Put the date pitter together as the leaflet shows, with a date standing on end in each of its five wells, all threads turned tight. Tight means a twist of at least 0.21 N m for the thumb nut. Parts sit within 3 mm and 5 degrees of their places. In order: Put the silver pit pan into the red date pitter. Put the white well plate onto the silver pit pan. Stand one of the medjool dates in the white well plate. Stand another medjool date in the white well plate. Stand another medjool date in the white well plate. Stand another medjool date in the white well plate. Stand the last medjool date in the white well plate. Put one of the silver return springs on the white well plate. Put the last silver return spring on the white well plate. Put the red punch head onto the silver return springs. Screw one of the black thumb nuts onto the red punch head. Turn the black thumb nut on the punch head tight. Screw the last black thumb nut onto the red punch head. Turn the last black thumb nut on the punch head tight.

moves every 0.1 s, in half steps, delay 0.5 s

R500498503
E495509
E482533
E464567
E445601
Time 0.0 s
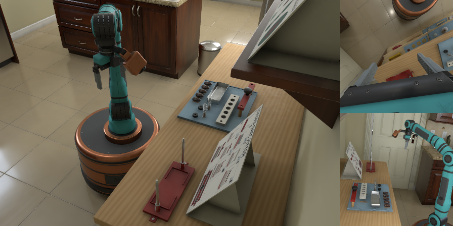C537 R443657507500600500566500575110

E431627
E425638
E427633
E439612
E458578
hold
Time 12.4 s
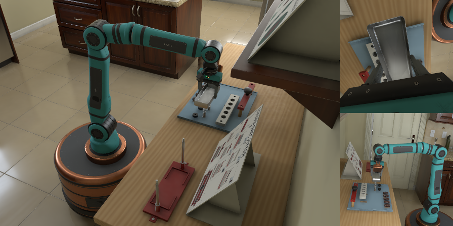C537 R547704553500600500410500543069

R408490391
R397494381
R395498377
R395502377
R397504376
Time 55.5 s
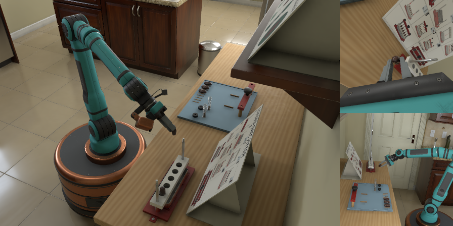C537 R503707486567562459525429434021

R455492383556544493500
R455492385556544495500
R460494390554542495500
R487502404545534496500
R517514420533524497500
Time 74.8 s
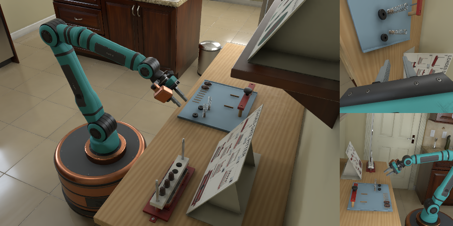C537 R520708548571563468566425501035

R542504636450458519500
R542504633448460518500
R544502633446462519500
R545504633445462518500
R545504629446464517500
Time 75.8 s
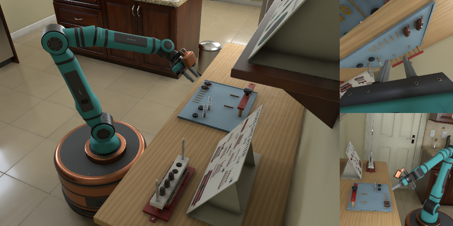C537 R539710609572561468551485585035

R503512497
hold
hold
hold
hold
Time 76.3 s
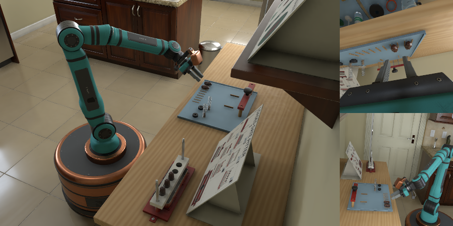C537 R547721618573559466542500591035

hold
R497498499
R497498497
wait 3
R503506497
R508516494
R515528491
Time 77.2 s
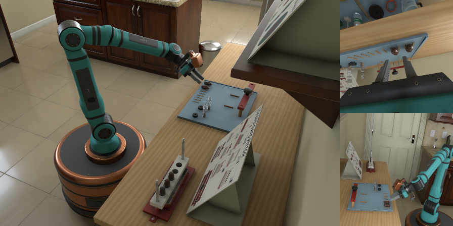C537 R547722617573559466542500591035

R521532488501500502500
R521530488
R517524490
R508512494
hold
hold
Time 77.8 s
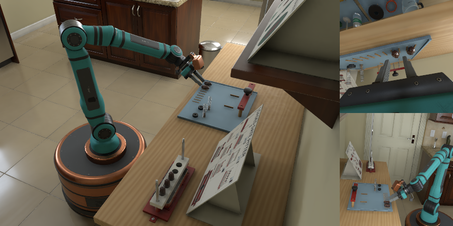C537 R550727615573560466542500591035

R497498499499500498483
hold
hold
hold
hold
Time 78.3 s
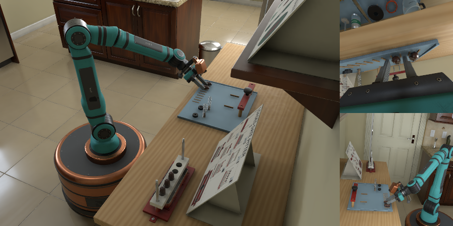C537 R552730614573560466542500591035

hold
R496486500
R494470501
R489442501
R483424497504502498500
R475430465517510494500
R465452430534522488500
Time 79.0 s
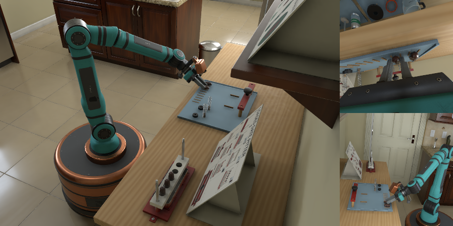C537 R552730614573560466542500591021

R458472396548532484500
R455482381554536483500
R452486375557538482500
R453486372557538480500
R452486372553542480500
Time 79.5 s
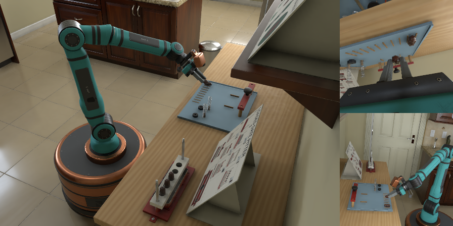C537 R549717609573561468547491588021

R451486371550546481500
R453486370549548479500
R452484370547550480500
R452486368548550482500
R451486367547550481500
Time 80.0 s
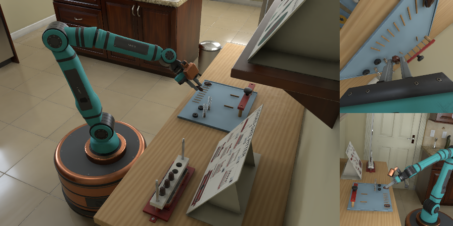C537 R539714582573563474564450558021

R450486367547550480500
R450486369545552478500
R452486367543552479500
R452488367545552479500
R453486366546552480500
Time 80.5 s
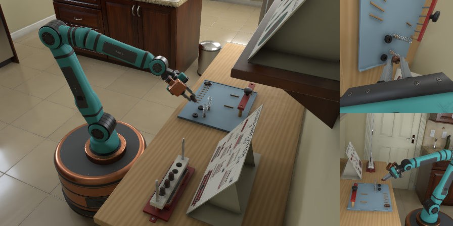C537 R528711553572563471567426509021

R451488365546552479500
R451488366546550480500
R451488368547550479500
R450488369549550479500
R451488369547550480500
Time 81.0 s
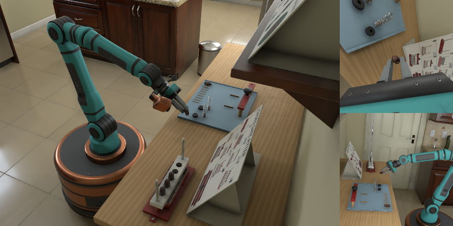C537 R518708523571562465547423458021

R451490370548548483500
R453490372550548489500
R453490376554546492500
R453492380556546496500
R452492381556546498500
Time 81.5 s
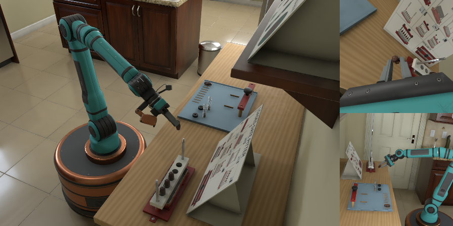C537 R507706494567564462511441420021

R459494386553544498500
R484504399543536499500
R516516419532526500500
R547528439517514500500
R563532454
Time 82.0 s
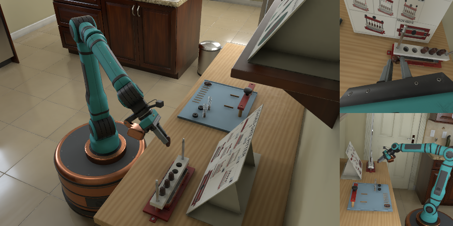C537 R497704466559574468476478405021

R558528469
R543518483
R522506494
hold
R501498502
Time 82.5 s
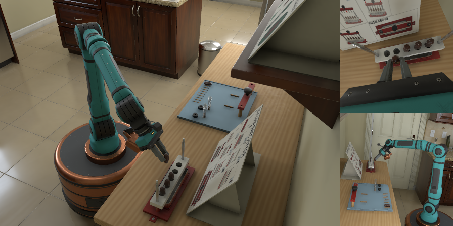C537 R500708447554580475458500409021

hold
hold
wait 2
R502498504
hold
hold
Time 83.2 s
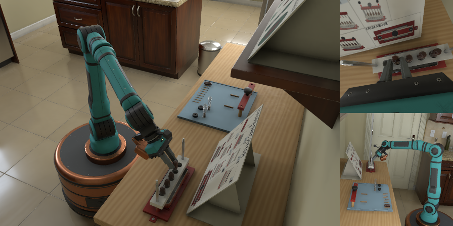C537 R506711445554580475458500409021

hold
R500504504
R500510504
R500516504
R499518503
R499520503
R499516503
R501508502
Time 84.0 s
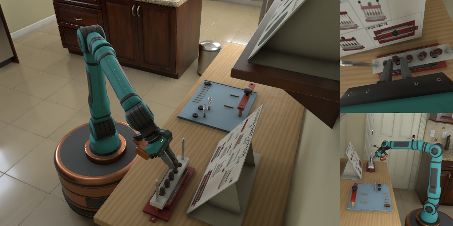C537 R506712445554580475458500409021

R501502502501500502500
hold
hold
R499496503
R499496503499500498507
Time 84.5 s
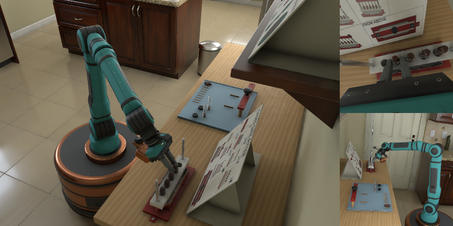C537 R506716445554580475458500409021

hold
hold
hold
hold
hold
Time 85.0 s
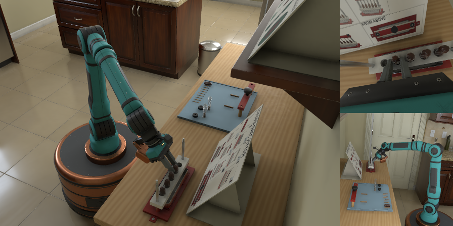C537 R506716445554581476458500409022

R492488506
R483476510
R464456518
R448446526
R430444539498498501500
R425452557494494501500
R456470582479482503500
R497486606462470504500
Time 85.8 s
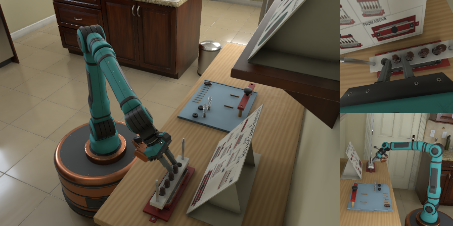C537 R504713446554580475458500409028

R534496624450460504500
R545500633444456503507
R545500635443454504500
R546500637444454506500
R546500639447452512500
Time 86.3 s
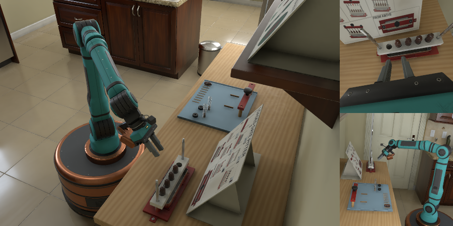C537 R493704460556578472467490406028

R546502643449450516500
R545504646452448520500
R546504648453448521500
R546502650454448522500
R546502649454448522500
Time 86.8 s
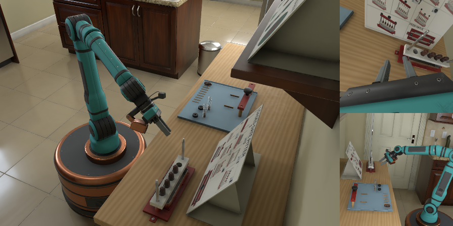C537 R503705490565566462501449414035

R546504649453448520500
R547504648454448521500
R546504649454446522500
R547504649455446523500
R547504648455448522500
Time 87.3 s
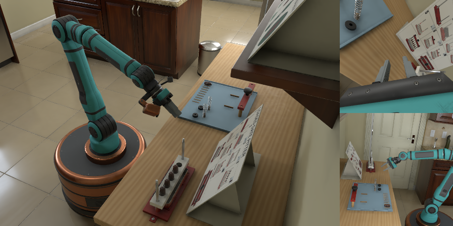C537 R513706522569563464540426447035

R546504645455450519500
R546504644455450519500
R546504645452448517500
R548506648452448519500
R546506648449448519500
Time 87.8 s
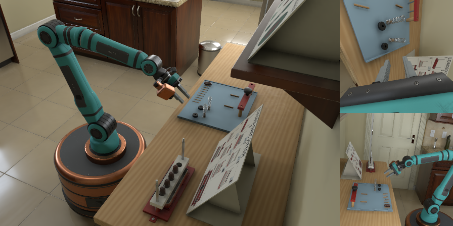C537 R524707555571563469565424496035

R546504646448454519500
R546504645444458519500
R546504643443460519500
R547504643441462520500
R545504636443464518500
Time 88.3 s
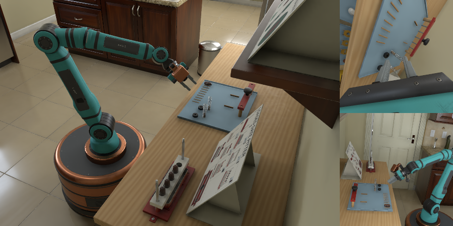C537 R534709587573563473566443548035

R543508624445466516500
R541532583462476511500
R539556538480488506500
R533562504
R522548494
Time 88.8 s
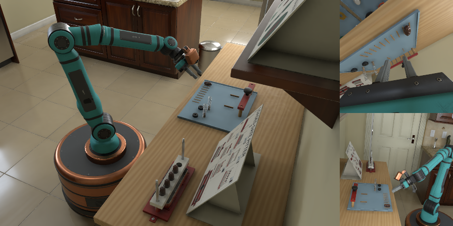C537 R544710618573561468551483584035

R509524496
hold
hold
R497498499
hold
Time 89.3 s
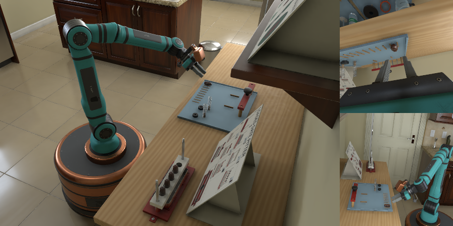C537 R552720628573559465543500590035

hold
hold
hold
R496496497
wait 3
R503508496500498500500
R508518494
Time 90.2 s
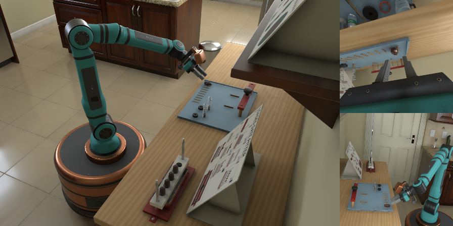C537 R552722628573559465543500590035

R515530489
R519534489
R520532486
R517524490
R510512493
hold
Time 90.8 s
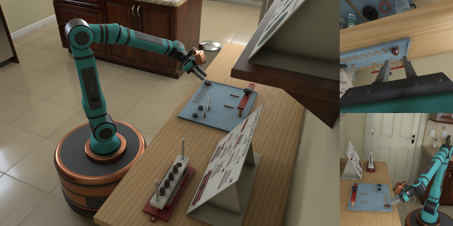C537 R553724627573559466542500591035

hold
R496496500500498500484
hold
hold
hold
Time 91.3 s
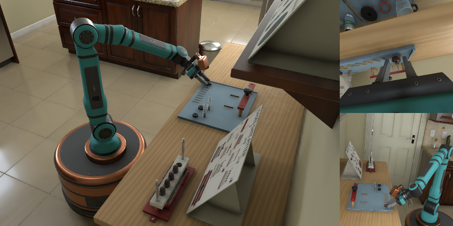C537 R557730625573559466542500591035

hold
R498498501500500500497
hold
hold
hold
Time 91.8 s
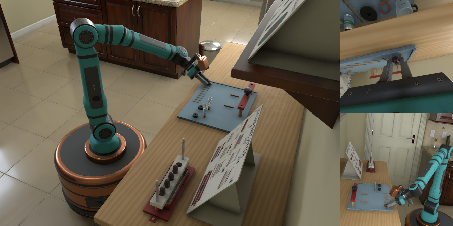C537 R557730625574559467541500591021

R496484500
R494470501
R489440500
R484424494504502498500
R474430461519512494500
R464452424536524488500
R455476391550532483500
R453484378558536481500
R452484373559536481500
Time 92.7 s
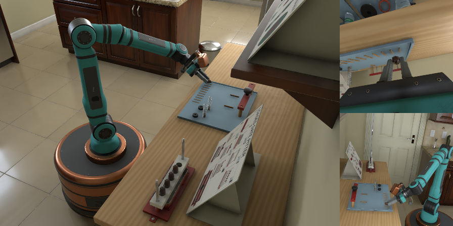C537 R556722625574559467541500591021

R451484371560538481500
R450484369555542479500
R451486366552546480500
R452486366550548481500
R450486366550550483500
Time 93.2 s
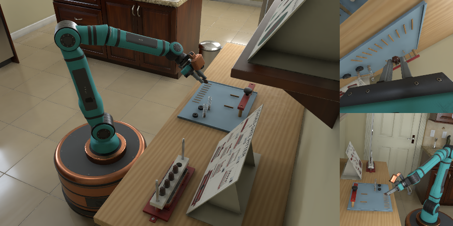C537 R548715603574562473558463573021

R450484367550550483500
R450484366549550482500
R451486363546552481500
R450486362546552481500
R451486363547552481500
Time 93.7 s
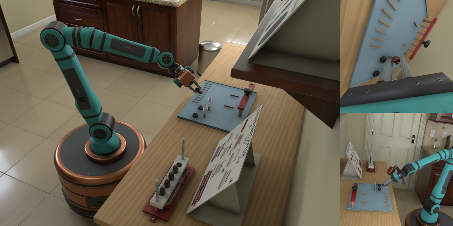C537 R537713573574562474567431528021

R450484364546552478500
R449486363546554479500
R449486363547554480500
R449488364548552480500
R450488364548550480500
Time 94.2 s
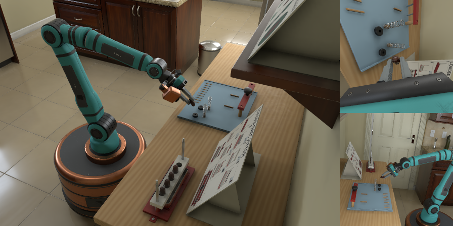C537 R526710543572562469556421475021

R449488365547550481500
R450488364548550483500
R451488368550550487500
R452490370551550492500
R452492375554548495500
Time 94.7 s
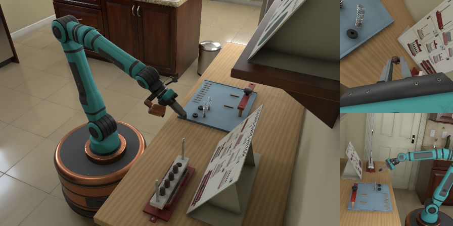C537 R515707512569563464525433430021

R452492377556548498500
R453492381554546499500
R461494390551542500500
R487504410537532500500
R519516432525520500500
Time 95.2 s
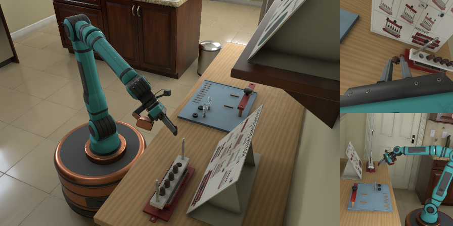C537 R504705483562570465487465407021

R551528449511510500500
R565532459504504500500
R561530470
R544520480
R523508492
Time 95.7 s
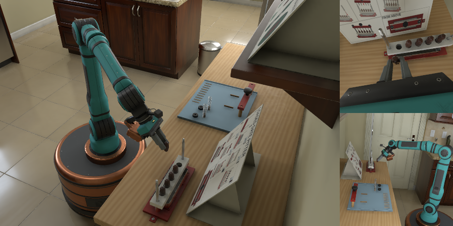C537 R499705460554580475460498408021

hold
hold
R499498503
hold
hold
